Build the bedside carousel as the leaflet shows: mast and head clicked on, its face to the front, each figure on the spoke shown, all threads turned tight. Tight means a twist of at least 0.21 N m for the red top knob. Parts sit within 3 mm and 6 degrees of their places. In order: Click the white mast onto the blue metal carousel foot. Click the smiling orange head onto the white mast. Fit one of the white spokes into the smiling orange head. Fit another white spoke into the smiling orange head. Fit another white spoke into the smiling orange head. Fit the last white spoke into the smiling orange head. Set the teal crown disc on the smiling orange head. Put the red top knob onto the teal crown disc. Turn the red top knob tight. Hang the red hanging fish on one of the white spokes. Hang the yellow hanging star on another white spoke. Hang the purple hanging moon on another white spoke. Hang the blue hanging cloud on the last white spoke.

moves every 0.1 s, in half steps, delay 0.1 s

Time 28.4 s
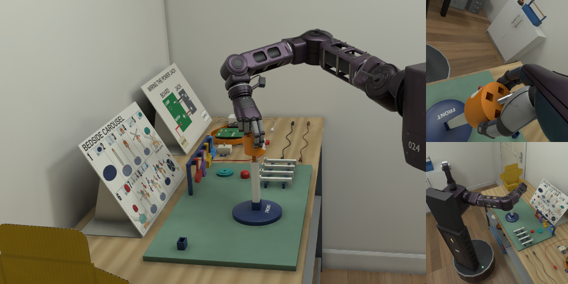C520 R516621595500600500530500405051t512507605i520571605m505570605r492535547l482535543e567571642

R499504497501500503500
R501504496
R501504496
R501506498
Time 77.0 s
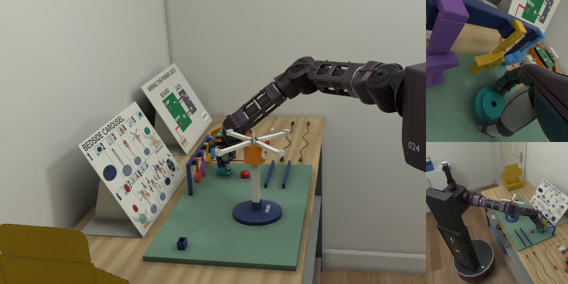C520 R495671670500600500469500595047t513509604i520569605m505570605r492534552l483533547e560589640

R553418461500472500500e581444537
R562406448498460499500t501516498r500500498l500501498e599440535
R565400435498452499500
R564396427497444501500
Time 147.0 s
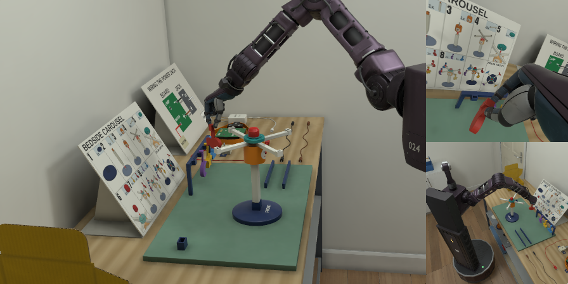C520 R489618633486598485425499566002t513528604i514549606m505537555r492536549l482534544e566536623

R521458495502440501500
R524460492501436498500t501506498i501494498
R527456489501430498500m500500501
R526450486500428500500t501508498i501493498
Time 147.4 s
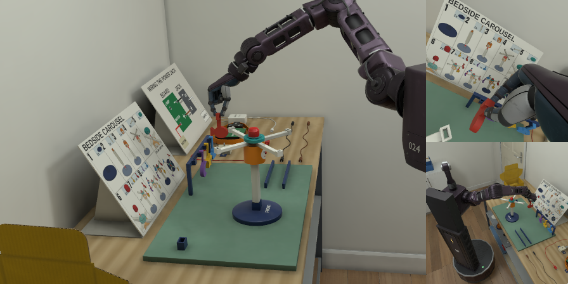C520 R494610632493598480404499528002t513528605i514549606m505537554r492536549l482534544e582543636

R523450484500430500500i501492498
R518462488500442500500
R511484491502454501500i501491497m500500499
R501516488501456498500t501507498i501492498
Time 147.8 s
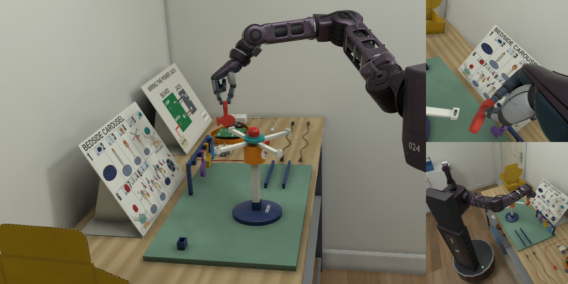C520 R499601629501598479401497484002t513529605i514549606m505537555r492536549l482534544e588559646

R495540482501456498500t501505498i500495498m500501500
R501546474500460500500m500500502r500499501l501500501
R511540469500468500500
R516530470r500499502l500500502
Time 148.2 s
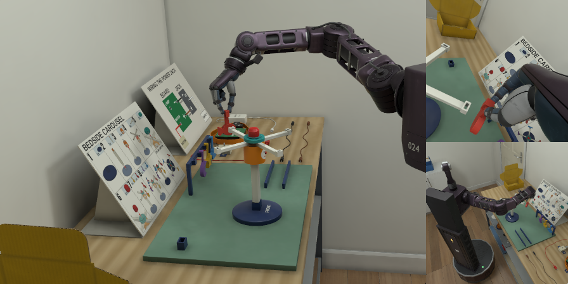C520 R499609626507598480410497456002t513528604i513549606m505537556r492535549l482534544e583568647

R514520476m500500501
R507508486
hold
hold
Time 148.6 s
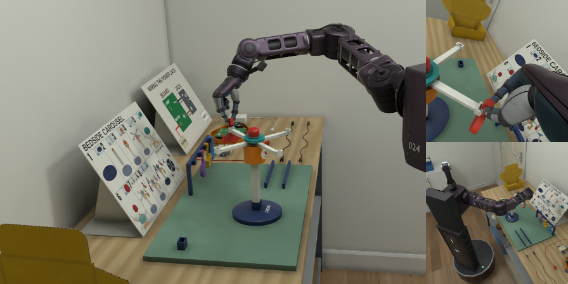C520 R501612622508598480412497452002t513528604i513549606m505537557r492534551l482534546e583569648

R501500498
hold
R501500498500498500500
R499500497500496500500
R499502497501494503500
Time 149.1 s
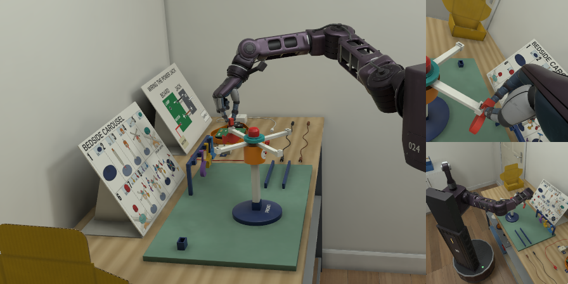C520 R501612622508598480412497452002t513528604i513549606m505537557r492534551l482534546e583569648

R501502496501494503500
R501502496499496502500
R499506497
R499508497500498500500
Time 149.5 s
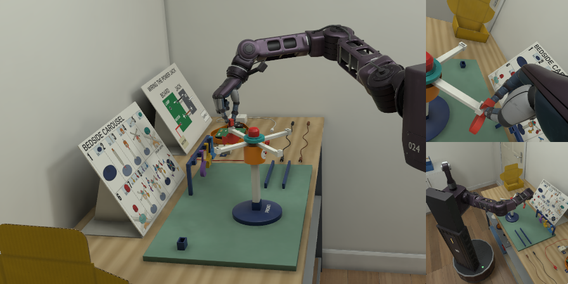C520 R501613622508598480415496448002t513528604i513549606m505537557r492534551l482534546e583570648

R499508497
R499508497
R498510496500498500500
R497508493500494500500
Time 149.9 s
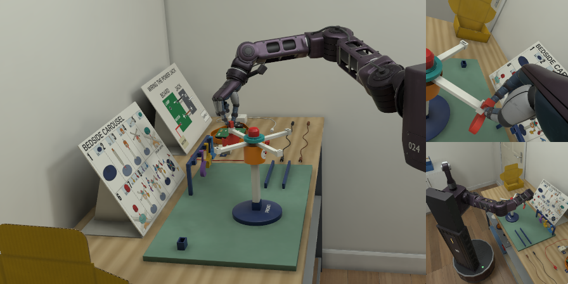C520 R501615622508598480415496447002t513528604i513549606m505537557r492534551l482534546e582570648

R496506492500494500500
R494502494500494500500
hold
hold
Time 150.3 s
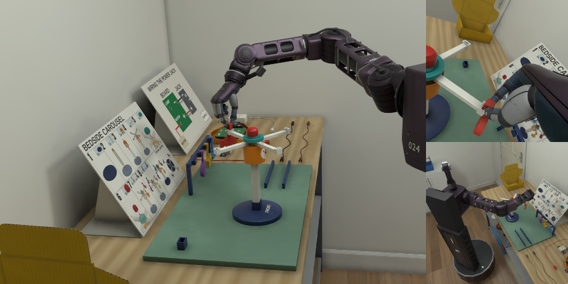C520 R500616621508598480417496444002t513528604i513549606m505537557r492534551l482534546e581572648

hold
hold
hold
hold
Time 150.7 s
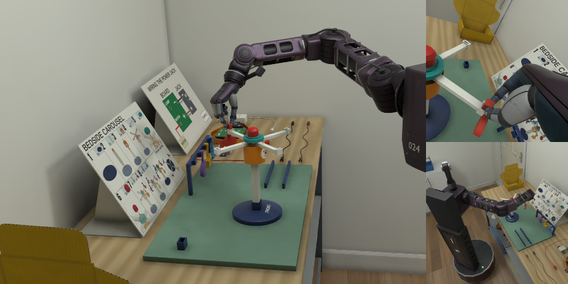C520 R500616621509598480418496444002t513528604i513549606m505537557r492534551l482534546e580572648

R501500496
hold
hold
R499502497t500505499i501495499
Rt500502500i500498500
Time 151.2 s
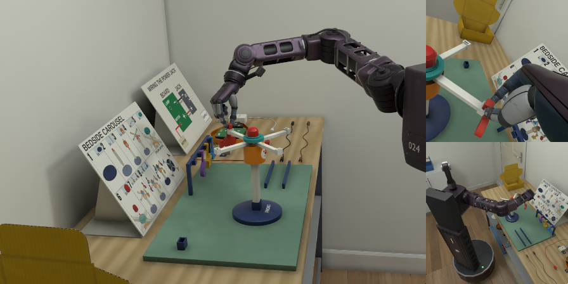C520 R500616621509598480417496444002t513528604i513549606m505537557r492534551l482534546e580572648

Rt500499500i500501500
Rt501497500i500502500
Rt500496500i499504500
Rt500492500i499510500m500500502r500500502l500500501
